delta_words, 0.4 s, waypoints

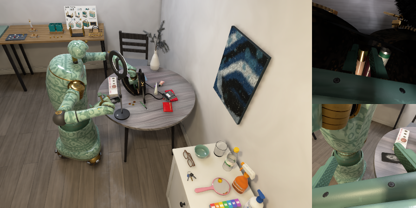R -370 1011 1118, -54 37 76, 70 -30 65, 110. L -125 1280 1626, 19 98 5, 96 -20 20, 23. Base. Camera 1306, 3 68 74, 100 -5 0

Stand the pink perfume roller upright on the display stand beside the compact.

R right 0 L right 1 down 5 near 3 tipaway 0 B500500500
